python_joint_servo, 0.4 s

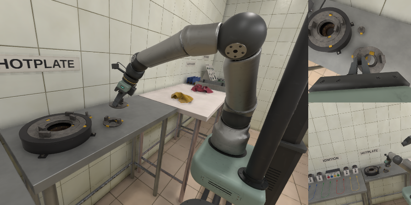R joints -91 44 -86 114 70 52 129, 511 262 976, 41 21 -88, 45 -89 -1, 11. Torso joints 447. Base. Camera 19 676 1213, 53 -78 -33, -81 -58 10
arm.servo_j([-1.590, 0.775, -1.508, 1.981, 1.230, 0.900, 2.246])
arm.gripper.move(0.011)
torso.move(0.447)
base.move(0.000, 0.000, 0.000)

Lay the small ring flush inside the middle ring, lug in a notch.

arm.servo_j([-1.497, 0.870, -1.358, 1.689, 1.245, 0.976, 2.308])
arm.gripper.move(0.000)
